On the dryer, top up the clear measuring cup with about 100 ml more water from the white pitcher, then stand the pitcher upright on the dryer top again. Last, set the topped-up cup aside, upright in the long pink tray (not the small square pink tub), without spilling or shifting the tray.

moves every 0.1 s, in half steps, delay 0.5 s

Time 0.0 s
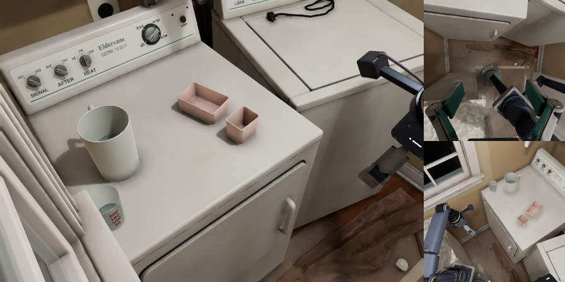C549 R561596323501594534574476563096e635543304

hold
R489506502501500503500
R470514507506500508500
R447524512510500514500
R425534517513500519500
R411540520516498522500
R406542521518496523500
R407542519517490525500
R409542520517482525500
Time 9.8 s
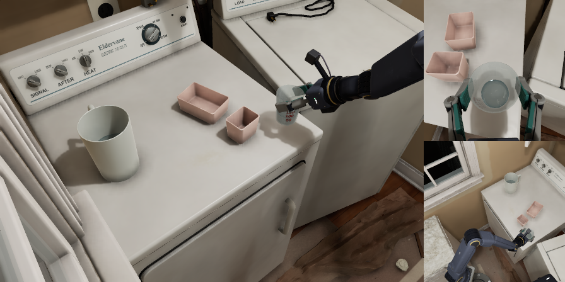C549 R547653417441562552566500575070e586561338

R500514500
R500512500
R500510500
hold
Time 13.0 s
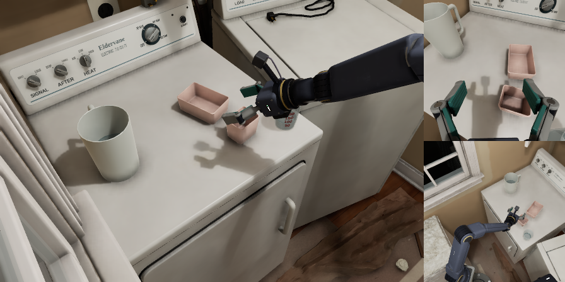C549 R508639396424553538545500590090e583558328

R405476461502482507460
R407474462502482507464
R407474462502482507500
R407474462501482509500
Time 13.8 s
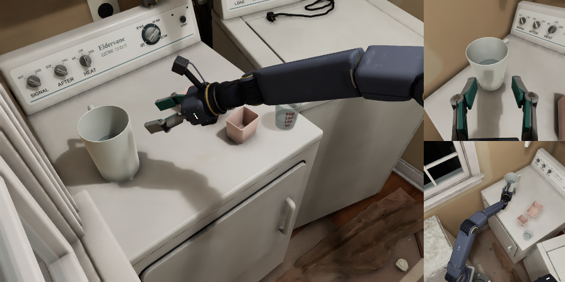C549 R465629378413545518520500598054e571569330

R456514491501496503500
R482508498
hold
hold
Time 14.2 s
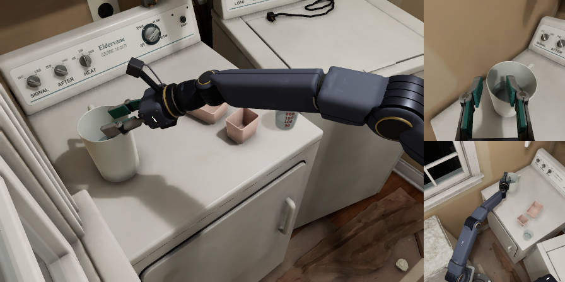C549 R445624371409541506507500600040e561582330

hold
R500500500
R498502499
R492514499
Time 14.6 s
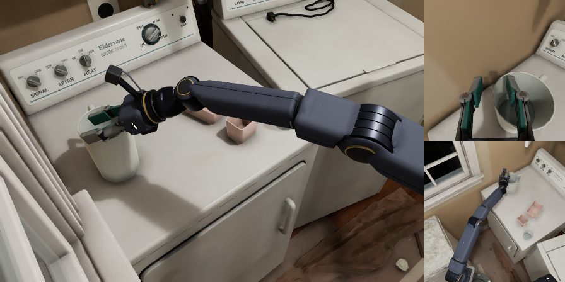C549 R437626369408540504504500600040e554594331

R487528500
R485534499
R487536500
R491532501
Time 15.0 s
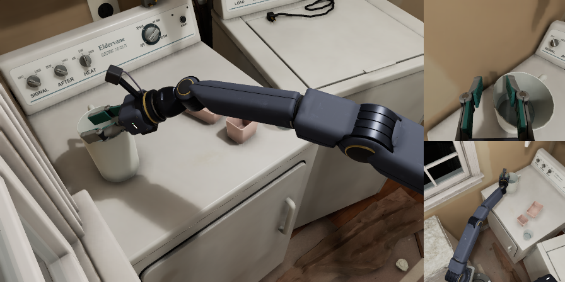C549 R437626369408539504505500600040e554594331

R497524501
R500512500
R500506500
hold
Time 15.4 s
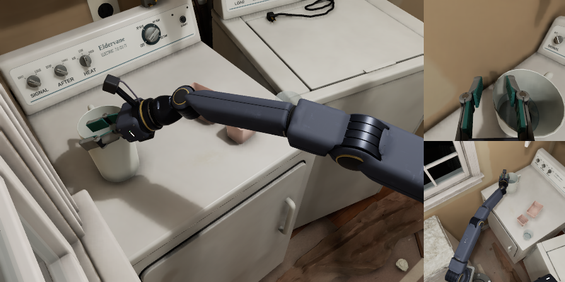C549 R434632369408540504505500600040e553600332

R500500500500500500460
hold
hold
hold
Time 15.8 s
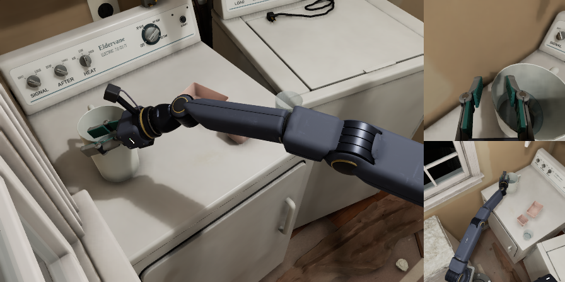C549 R433637369408539504505500600040e552604333

hold
hold
hold
hold
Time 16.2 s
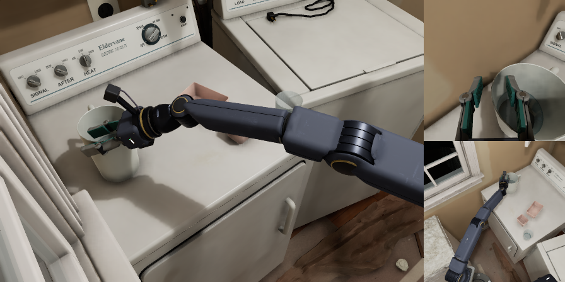C549 R433637369408539504505500600040e552604333

hold
hold
hold
hold
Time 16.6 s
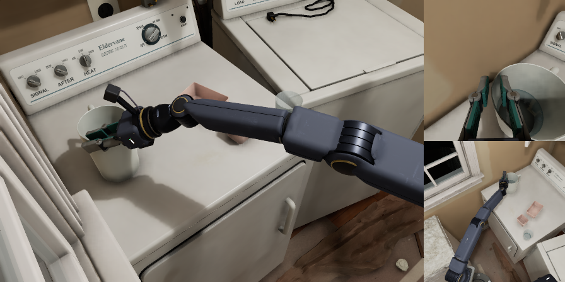C549 R433637369408539504505500600014e552604333

hold
hold
R503498499499506502500
R509498499499514502500
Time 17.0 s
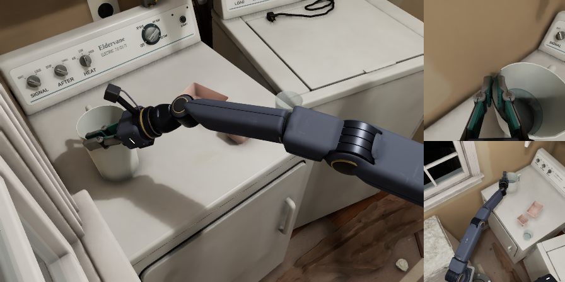C549 R434637369408539505505500600008e552604333

R517498499500522500500
R523496500500530500500
R525496496500532500500
R527500496501534498500
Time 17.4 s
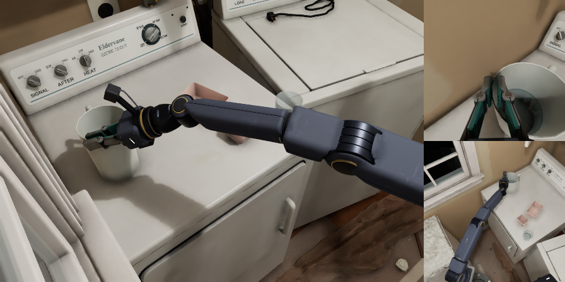C549 R434637369408539505505500600007e552604333

R529502501501536498500
R530500504500536500500
R533498507500538500500
R532498505500538500500
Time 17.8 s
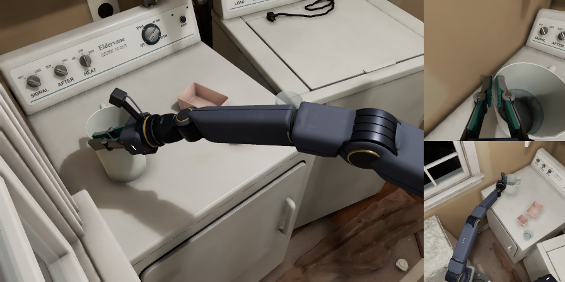C549 R437636368410539522524500597007e553594328

R530498504500536500500
R530498506500536500500e496512461
R532498507500536500500e495514465
R533500507502536501500e496512475
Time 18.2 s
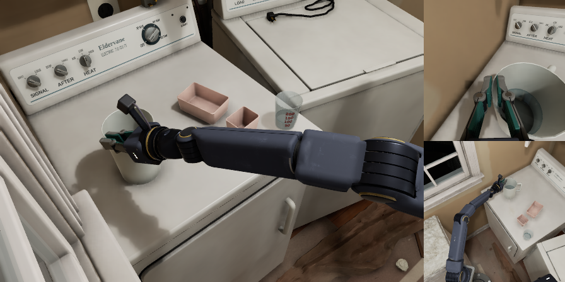C549 R444637369420539545549500587007e552590311

R535500508502536501500e497512484
R535498508500536500500
R535498508500536500500
R537498508502536501500
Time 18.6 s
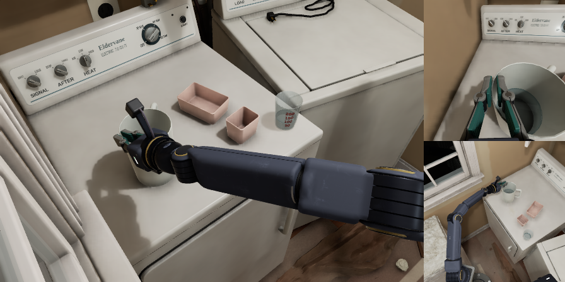C549 R451636370436540565571500570007e551591301

R541500510502536501500
R541500510502534501500
R540500512500534500500
R541500510500534500500
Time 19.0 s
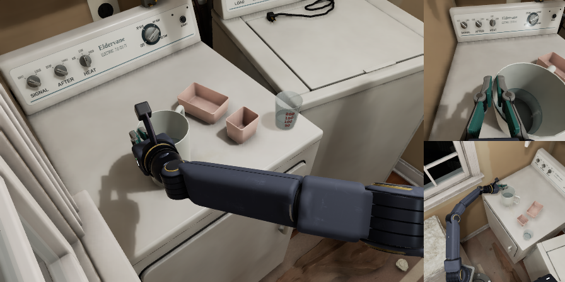C549 R459636372456540581588500548007e550594297

R537500508502530501500
R530502506502524501500
R520502505499516502500
R514502503500512500500
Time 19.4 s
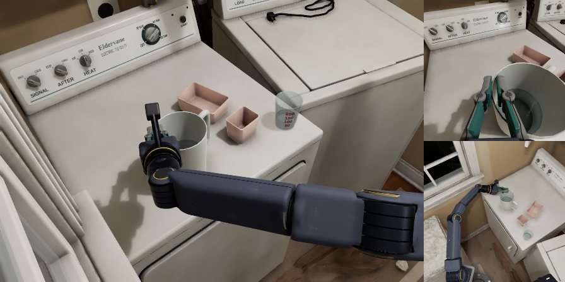C549 R468636373479539590597500523007e549598298

R508502501
hold
hold
R500502500501500503527
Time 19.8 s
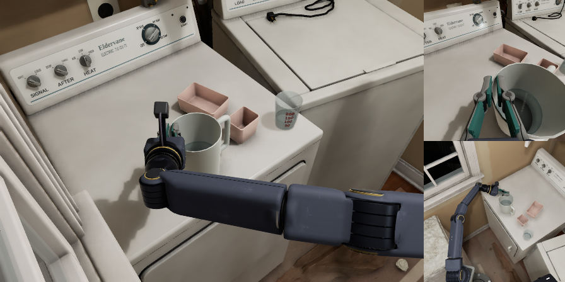C549 R475636375498539592600499502007e547603301

hold
R500500500500500500500
hold
R500500500
